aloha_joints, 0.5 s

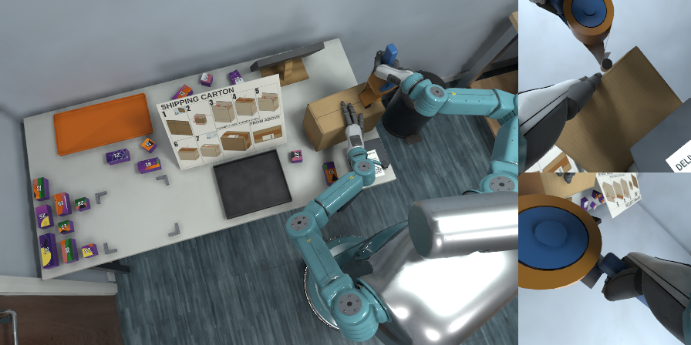R joints 66 67 -57 128 10 -62 -19, 569 -333 1198, 78 -62 -8, 61 78 -11, 0, tips 15 63 103, 21 39 73, 5 36 68. L joints 57 -5 -90 81 -14 -62 82, 486 -190 918, 45 -24 -86, -78 37 -51, 28, tips 53 -104 74, 26 -142 97, 3 -153 102. Torso joints 345. Base. Camera 218 387 2226, 24 -17 -96, -59 -81 -1
[1.003, -0.092, -1.573, 1.415, -0.242, -1.084, 1.424, 0.30, 0.053, -0.104, 0.074, 0.026, -0.142, 0.097, 0.003, -0.153, 0.102, 1.159, 1.165, -1.000, 2.230, 0.170, -1.075, -0.340, 0.00, 0.015, 0.063, 0.103, 0.021, 0.039, 0.073, 0.005, 0.036, 0.068, 0.345, 0.000, 0.000, 0.000]

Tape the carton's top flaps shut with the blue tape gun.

[1.030, -0.091, -1.548, 1.451, -0.170, -1.133, 1.359, 0.30, 0.051, -0.103, 0.078, 0.027, -0.140, 0.100, 0.004, -0.151, 0.104, 1.152, 1.166, -1.004, 2.230, 0.155, -1.072, -0.338, 0.00, 0.020, 0.084, 0.083, 0.019, 0.035, 0.072, 0.005, 0.034, 0.067, 0.345, 0.000, 0.000, 0.000]
